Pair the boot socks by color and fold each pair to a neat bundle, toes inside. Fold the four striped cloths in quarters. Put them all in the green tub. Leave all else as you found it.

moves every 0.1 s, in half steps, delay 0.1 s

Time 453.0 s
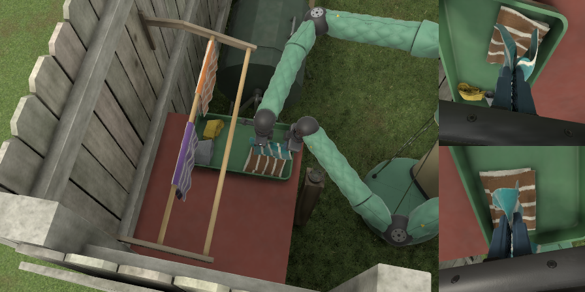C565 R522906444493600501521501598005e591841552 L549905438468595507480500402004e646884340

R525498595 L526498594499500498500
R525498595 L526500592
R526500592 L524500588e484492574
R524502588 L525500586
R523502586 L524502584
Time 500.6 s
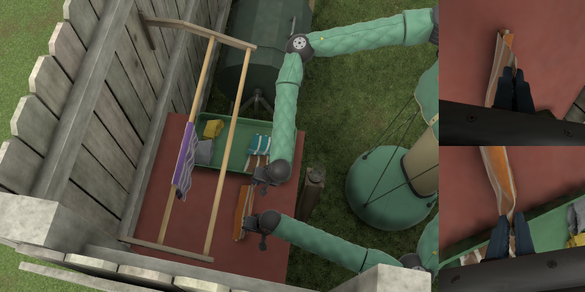C565 R516921401457590509412456519009e569840517 L505922351457590509412456519003e646860301

R558548488503500512500 L557548489503500512500
R558548488503500512500 L557548489503500512500
R559550490504500514500 L557550491504500514500
R557550491504500514500 L556546491504500514500
R553544491502500514500 L553542491502500514500
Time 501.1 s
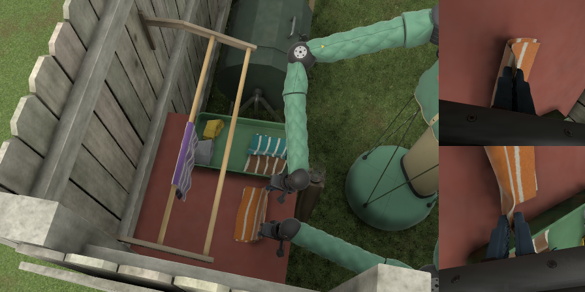C565 R531935398447584512418446518009e570847512 L519936348447584511418446517003e662866292

R549538492503500516500 L549536490503502516500
R547532491503500516500 L545530492504502518500
R542528491503500516500 L541524494505500515500
R540524492504500514500 L538524496504500514500
R538524496504500514500 L537522494504500514500
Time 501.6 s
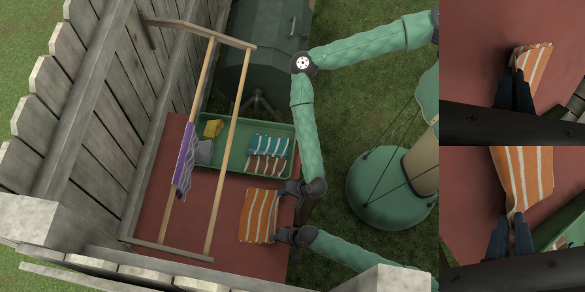C565 R543945396436576514426435516009e573853506 L531945346436576514426435516003e677872287

R531518496503500512500 L533518495501500513500
R528514498502500510500 L528514498501500513500
R517506499501500506500 L517508499
hold
hold
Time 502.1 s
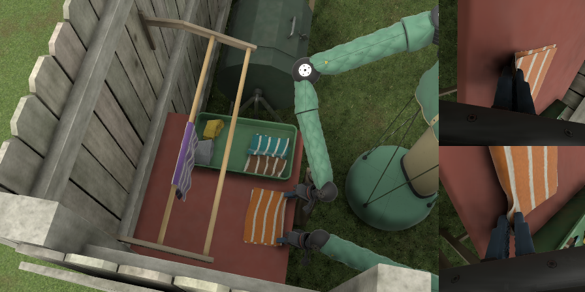C565 R549949394430570515432428514009e574857501 L537949344430569515432428515003e687876285

hold
R501494502500500500505 L502494504500500500510
R501492502501500502513 L504492503500500500517
R503490501 L504490503
R505492502 L504492503
